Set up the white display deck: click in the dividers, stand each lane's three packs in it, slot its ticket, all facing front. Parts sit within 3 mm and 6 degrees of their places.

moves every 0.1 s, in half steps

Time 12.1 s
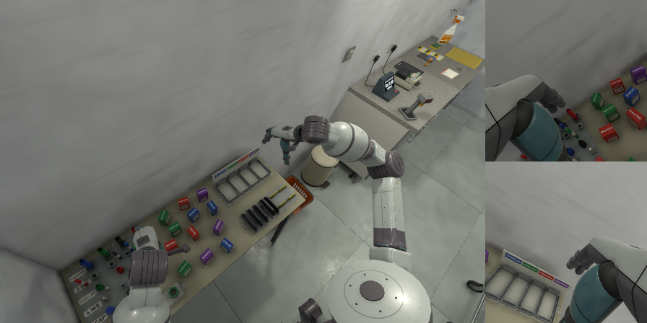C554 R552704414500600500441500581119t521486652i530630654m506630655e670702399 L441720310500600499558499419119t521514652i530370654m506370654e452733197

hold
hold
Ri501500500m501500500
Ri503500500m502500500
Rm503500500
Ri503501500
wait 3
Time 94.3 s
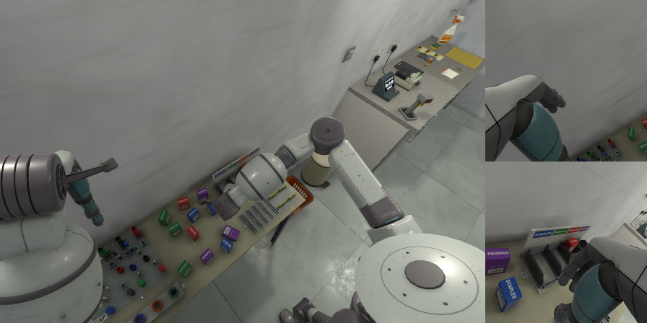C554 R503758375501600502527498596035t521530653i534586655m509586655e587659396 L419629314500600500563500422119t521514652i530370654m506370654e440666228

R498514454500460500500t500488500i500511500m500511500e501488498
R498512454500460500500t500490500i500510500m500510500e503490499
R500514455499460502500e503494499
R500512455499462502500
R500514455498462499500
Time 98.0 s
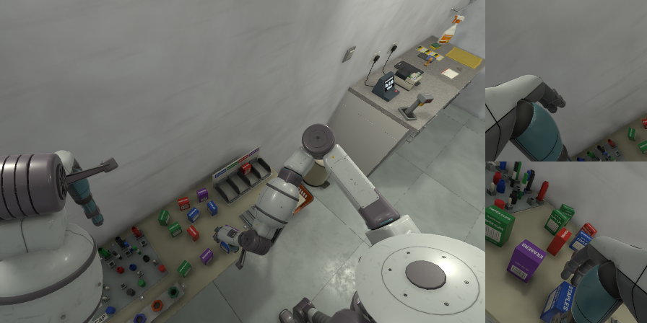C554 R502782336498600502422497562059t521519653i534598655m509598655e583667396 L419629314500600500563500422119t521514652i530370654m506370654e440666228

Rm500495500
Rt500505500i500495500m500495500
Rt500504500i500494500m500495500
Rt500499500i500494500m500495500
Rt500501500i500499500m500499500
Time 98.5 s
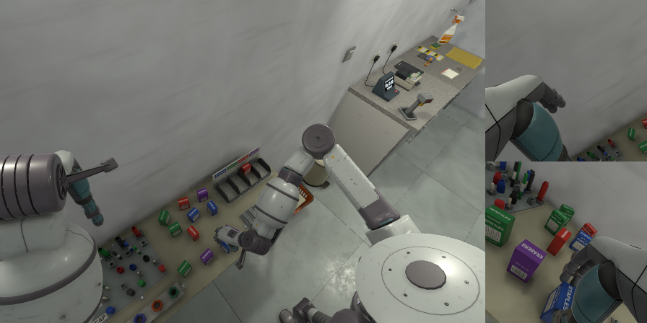C554 R502782336498600502422497562049t521522654i534591655m509592655e583667396 L419629314500600500563500422119t521514652i530370654m506370654e440666228

Rt500507499i499499499m500499499
Rt501512498i499498499m500498499
Rt501512498i499496499m500496498
R500498500t501511498i500494499m500494498
R500482500
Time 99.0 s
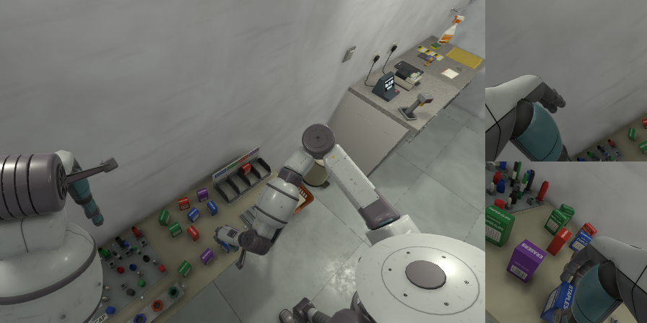C554 R502782336498600502422497562046t522525653i534592654m509592654e583667396 L419629314500600500563500422119t521514652i530370654m506370654e440666228

R500460500m500494499
R500440500e516450501
R501428503498498499500e525438502
R500416519498490499500e548428507
R499416539500482500500e571428514
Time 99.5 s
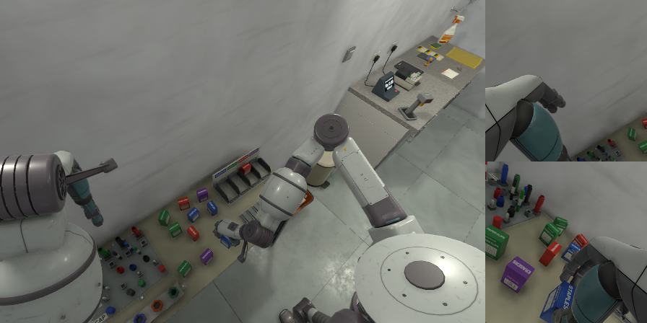C554 R502766337498600502420498560046t522525653i534592654m509592654e590654396 L419629314500600500563499422119t521514652i530370654m506370654e440666228

R496438562500472500500e586446521
R497470576500464500500e588466522
R499492584500460500500
R495494587499460502500
R500508583498460499500e572510524
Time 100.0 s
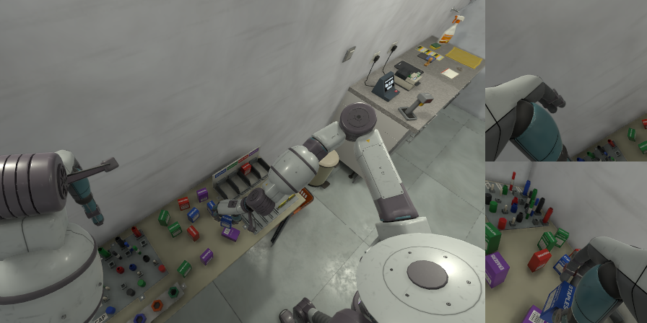C554 R501758358498600501404497529046t522525653i534592654m509592654e610645402 L419629314500600500563499422119t521514652i530370654m506370654e440666227

R496502585498460499500e570520523
R495500582498462499500e557526519
R495496579499464502500e543508511
R499504566499468502500e516494501
R497500557499474502500
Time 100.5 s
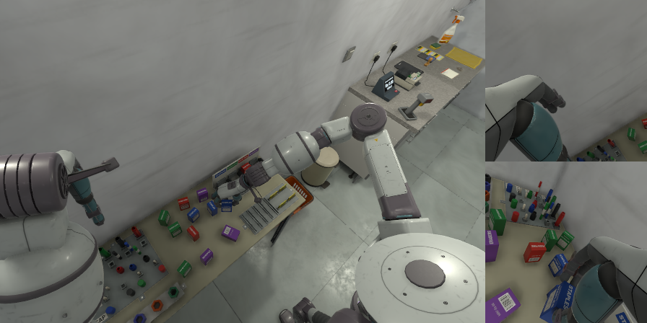C554 R500758378498600500400498497046t522525653i534592654m509592654e623647405 L420629314500600500563499422119t521514652i530370654m506370654e440667228

R496496552502476501500e501490498
R496500552502476501500e519540515
R496502554500474500500e540590530
R498500560500472500500e546612532
R499502568500470500500e534612524
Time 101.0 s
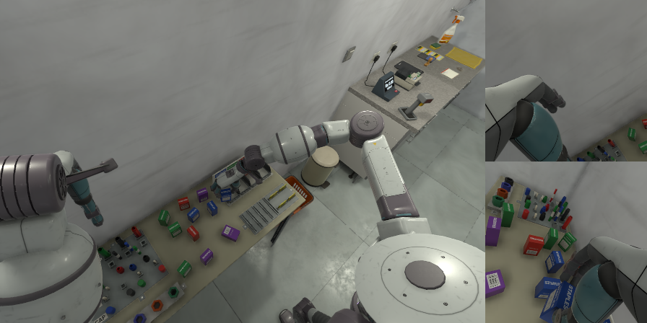C554 R499758392498600500404498474046t522525653i534592654m509592654e629660409 L419629314500600500563500422119t521514652i530370654m506370654e440666228

R499500577500464500500e516598515
R495498582500460500500e496580507
R494502581502460501500e477566502
R494508577502462501500e465554499
R496518571500464500500e456548496
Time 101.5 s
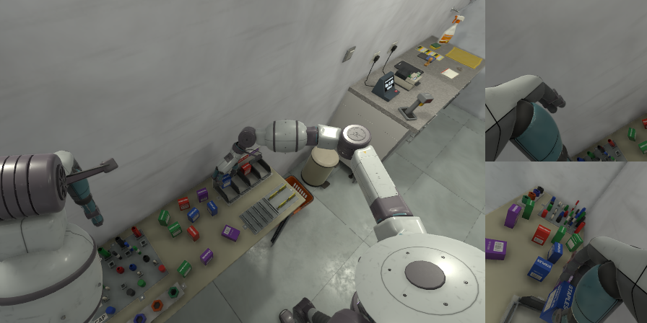C554 R498758411497600499416497445046t522525653i534592654m509592654e627681411 L419629314500600500563500422119t521514652i530370654m506370654e440666228

R496528554500474500500
R496540528503488499500
R500538507503496499500
hold
hold
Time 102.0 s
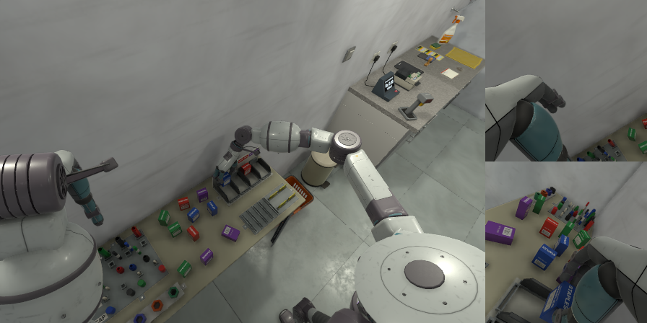C554 R498766419497600498424497435046t522525653i534592654m509592654e621689410 L419629314500600500563500422119t521514652i530370654m506370654e440666228

hold
R500504500
R498518503503500499500
R496532507
R494542506e486516496
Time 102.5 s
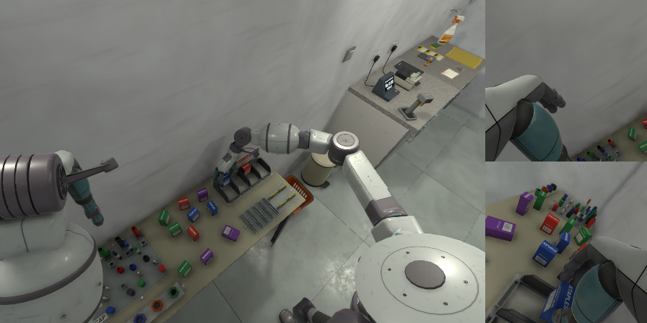C554 R497770419498600500424498435046t522525653i534592654m509592654e620690410 L419629314500600500563500422119t521514652i530370654m506370654e440666228

R497546505
R498540503
R497534501
R497526501
R499522502
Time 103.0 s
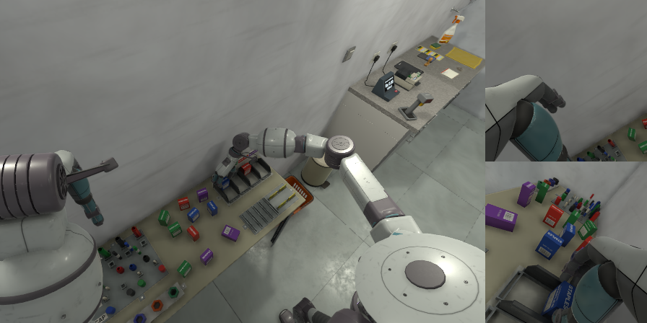C554 R497780420498600500424498435046t522525653i534592654m509592654e618696409 L419629314500600500563500422119t521514652i530370654m506370654e440666228

R500512500
hold
hold
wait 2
R500502500t501505500i500497500m500497500
Rt499500500i500499500m500499500
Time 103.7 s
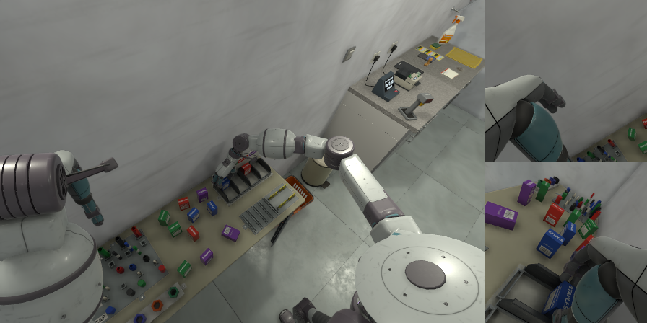C554 R497781420497600500424498435047t522524653i534592654m509592655e618697409 L419629314500600500563500422119t521514652i530370654m506370654e440666228

Rt500499500i500501500m500501500
hold
Rt500500499i500502500m500502500
Rt500499500i500502500
Rt500495500i500505500m500505500
Rt500493500i500505500m500505500
Rt500495500
